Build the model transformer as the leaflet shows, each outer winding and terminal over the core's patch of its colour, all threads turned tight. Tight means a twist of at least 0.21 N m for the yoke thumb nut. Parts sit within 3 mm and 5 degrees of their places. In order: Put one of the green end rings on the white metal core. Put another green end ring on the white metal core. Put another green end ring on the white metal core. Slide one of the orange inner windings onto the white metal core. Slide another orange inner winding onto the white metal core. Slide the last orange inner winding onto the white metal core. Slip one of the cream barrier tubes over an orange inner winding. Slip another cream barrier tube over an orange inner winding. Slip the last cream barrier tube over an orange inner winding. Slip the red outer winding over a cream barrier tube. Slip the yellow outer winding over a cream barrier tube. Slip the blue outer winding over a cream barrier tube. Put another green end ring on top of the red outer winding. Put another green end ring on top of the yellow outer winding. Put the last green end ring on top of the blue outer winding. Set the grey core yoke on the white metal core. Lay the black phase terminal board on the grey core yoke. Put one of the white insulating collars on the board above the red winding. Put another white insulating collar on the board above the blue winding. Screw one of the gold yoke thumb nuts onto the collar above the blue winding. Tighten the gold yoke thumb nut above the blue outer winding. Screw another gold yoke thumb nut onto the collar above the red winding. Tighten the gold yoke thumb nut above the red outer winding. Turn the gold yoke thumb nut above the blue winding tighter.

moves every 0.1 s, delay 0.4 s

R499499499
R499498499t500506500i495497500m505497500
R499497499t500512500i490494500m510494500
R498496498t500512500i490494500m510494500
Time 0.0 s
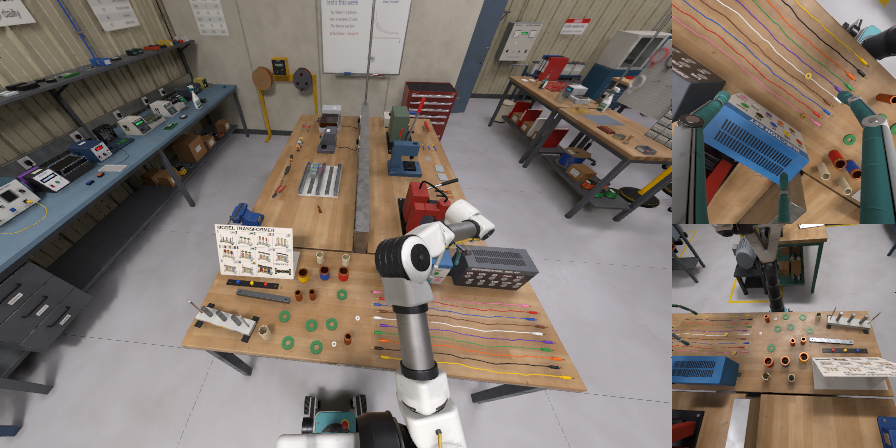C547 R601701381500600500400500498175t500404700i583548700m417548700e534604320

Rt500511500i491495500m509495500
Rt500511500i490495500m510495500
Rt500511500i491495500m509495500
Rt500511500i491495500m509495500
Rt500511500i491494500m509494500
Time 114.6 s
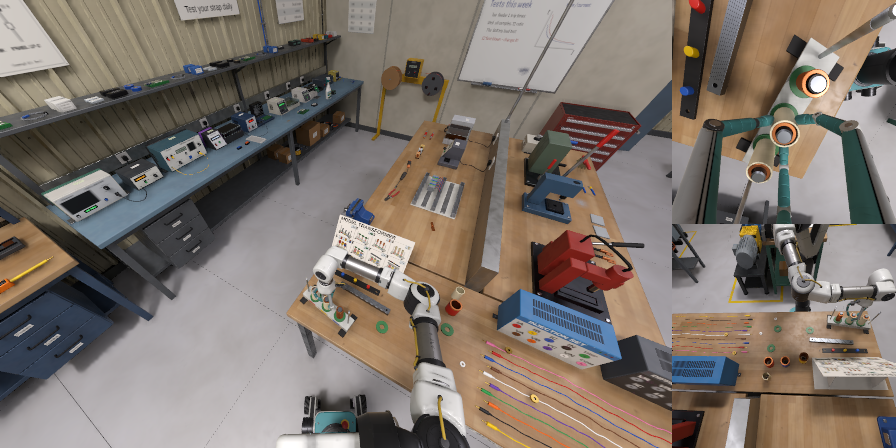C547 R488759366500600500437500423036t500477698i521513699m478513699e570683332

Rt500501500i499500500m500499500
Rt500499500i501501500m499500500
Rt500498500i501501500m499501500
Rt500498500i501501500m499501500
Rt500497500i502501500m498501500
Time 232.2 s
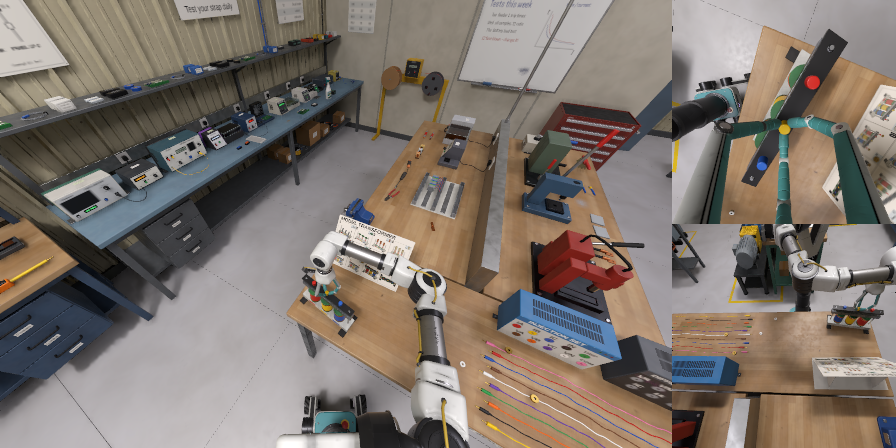C547 R488737365500600500564500577011t500489698i511506698m489506699e571666334

R499506499
R499506499
R499506499t500518494i472486487m529483485
R499506499
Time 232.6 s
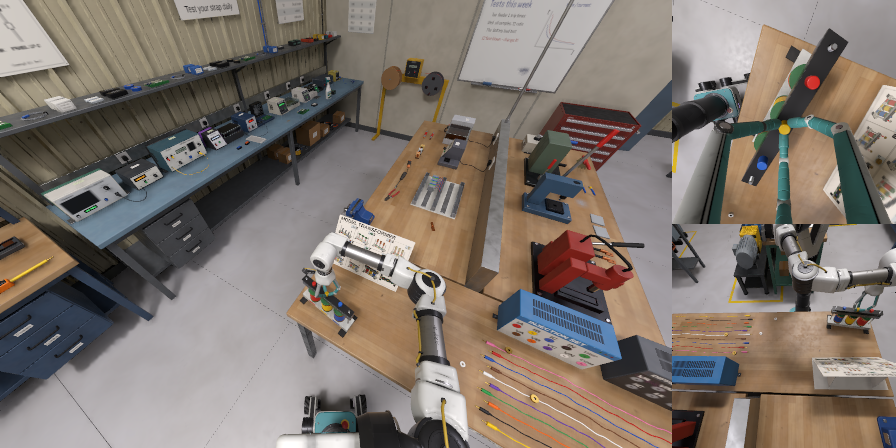C547 R488739365500600500564500577011t500489698i511506698m489506699e570667334

hold
R499502498
Rt500518494i473487488m528485486
hold
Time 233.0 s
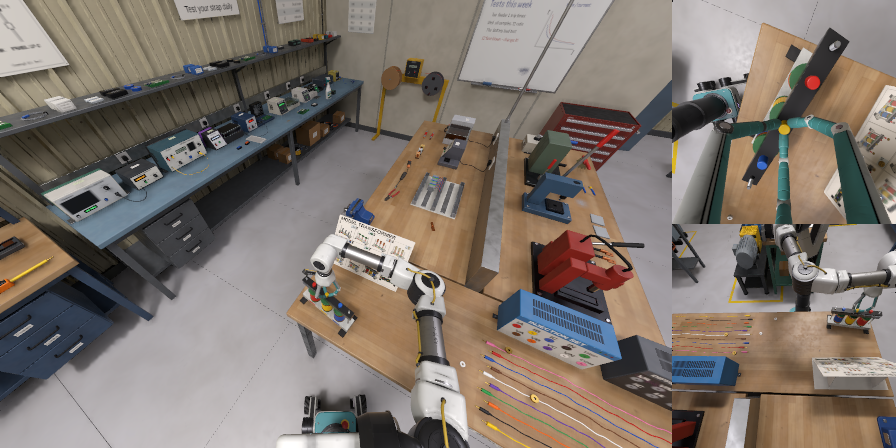C547 R488741366500600500564500577011t500489698i511506698m489506699e570669334

Rt500517494i474488488m527485486
hold
Rt500512496i481491492m520488491
Rt500504499i493497498m507496498
Rt500499500i501500500m499500500
Rt500499500i501501500m499501500
Rt500498500i501501500m499501500
Rt500498500i501501500m498501500
Rt500497500i502501500m497501500
Rm498501500
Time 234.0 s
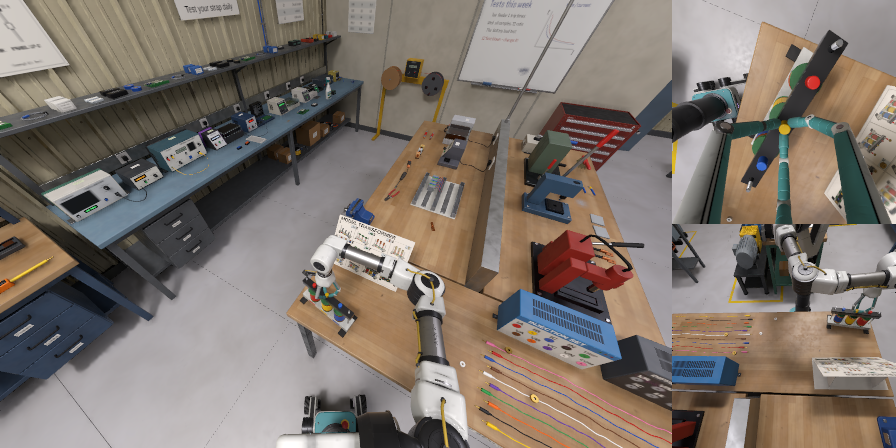C547 R488742366500600500564500577013t500488699i512506699m488507699e570669334

Rt500497500
Rt500497500i502501500m499501500
R499498499t500496501i503502501m497502501
R499493499t500497501
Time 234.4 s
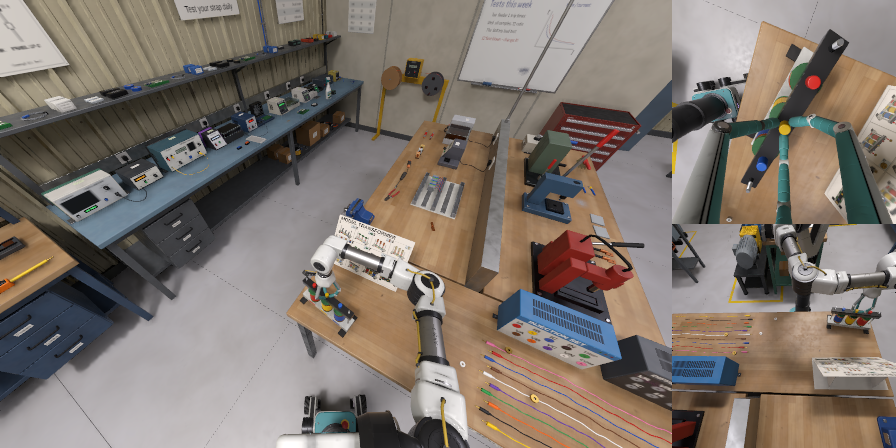C547 R488742365501600500564500577019t500485699i514508699m485508699e570669334

R500486498m498501500
R504477495t500499500i501501500
R511470491t500498500i502501500m499501500
R523469483
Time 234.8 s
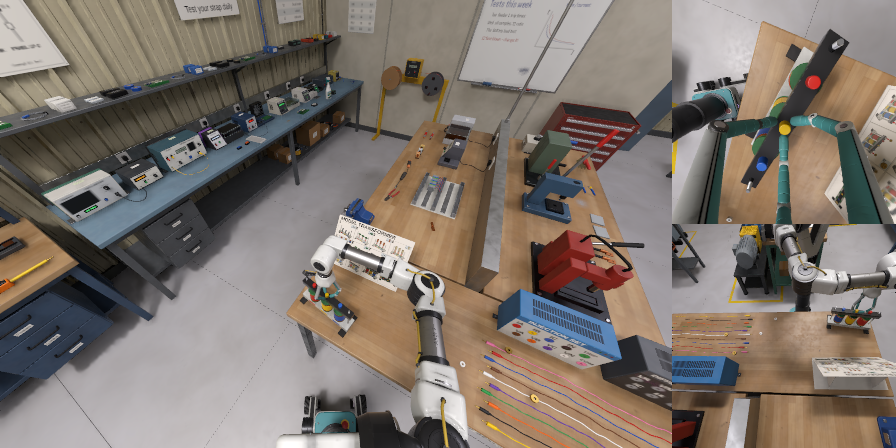C547 R488742365500600500564500577026t500480699i517509699m483510699e570669334

R535473474
R547481466
R555490460
R559498457
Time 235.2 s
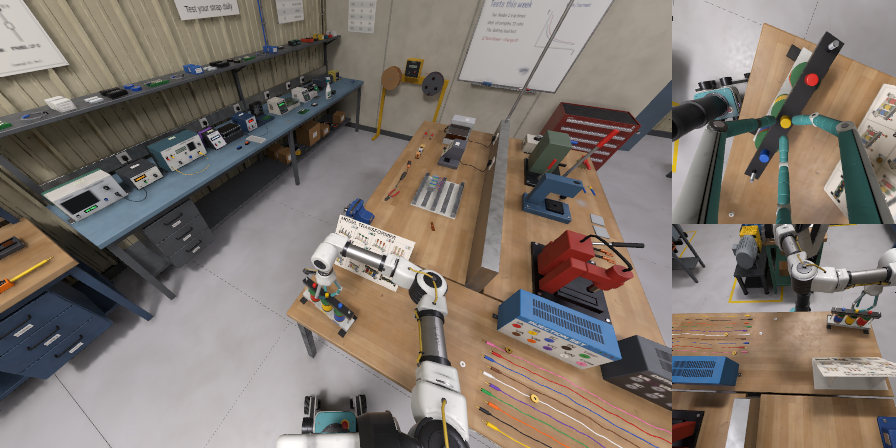C547 R489737365500600500564499577030t500479700i519510700m481511699e572666334

R560504456
R560511456
R559516457
R559521457
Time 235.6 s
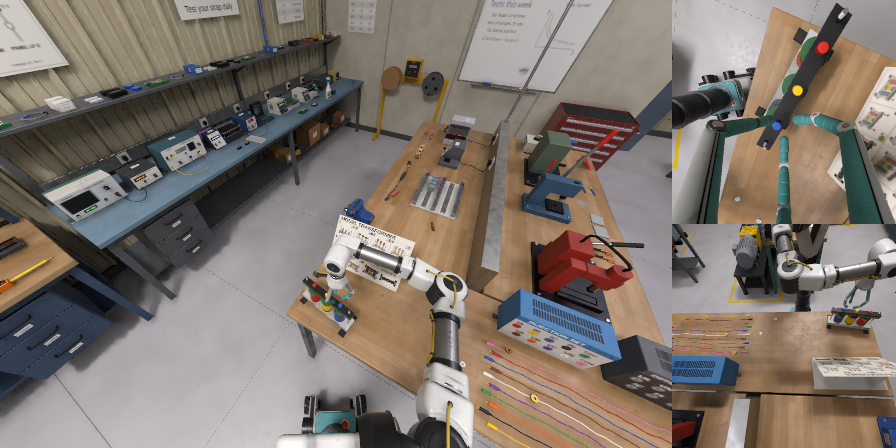C547 R502730356500600501564499577032t500478700i520511700m481511700e587663329

R558524457
R558525457
R558526457
R558526458e551498430
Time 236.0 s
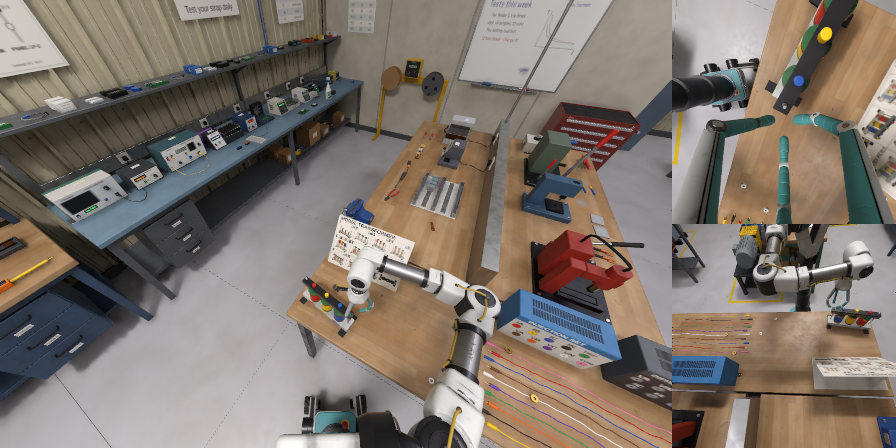C547 R521733343500600501564499577032t500478700i520511700m481511700e606665318

R558526458
R558525458
R558525458
R558525458
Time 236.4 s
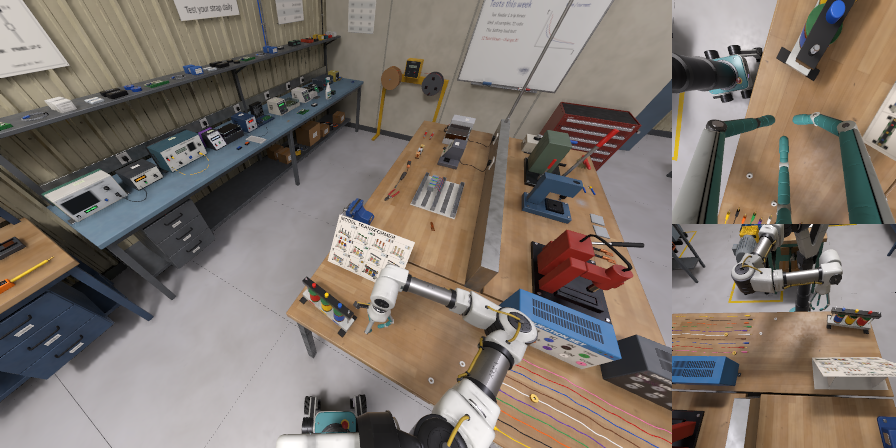C547 R539741330500600501564499577032t500478700i520511700m481511700e622668300

R557526457
R557527458
R557528458
R556529460
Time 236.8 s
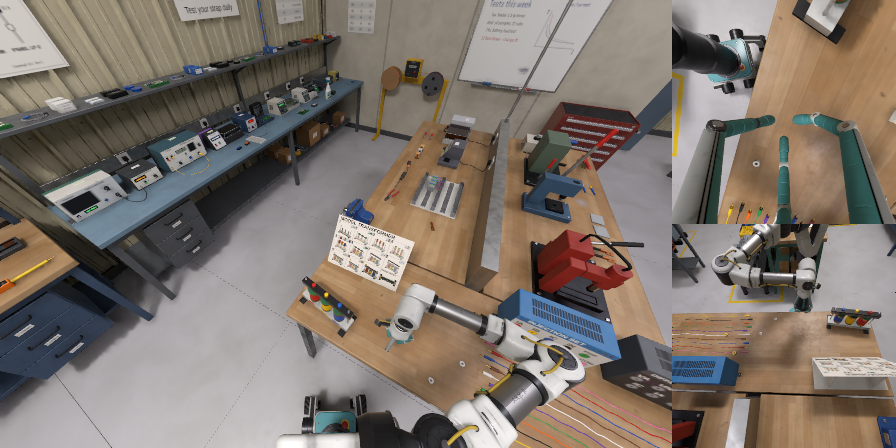C547 R558750317500600500564500577032t500478700i520511700m481511700e636666277

R554531460
R548530465
R540529470e497484457
R529524479
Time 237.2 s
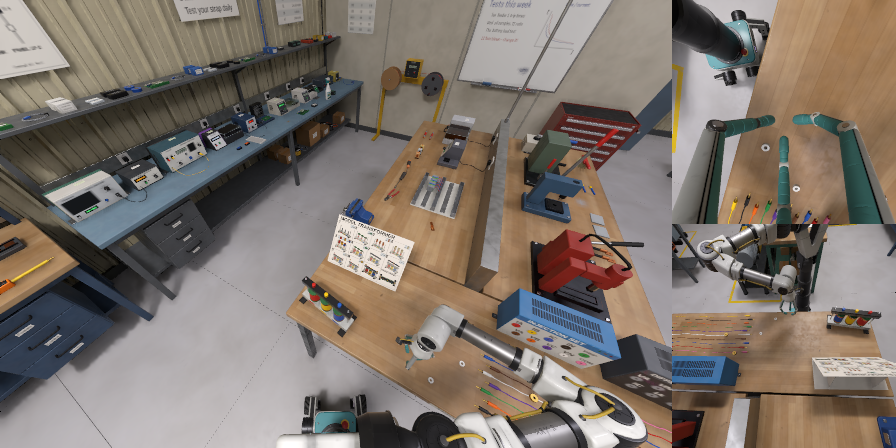C547 R578760303500600500564500577032t500478700i520511700m481511700e642660246

R517518487
R509510493
hold
hold
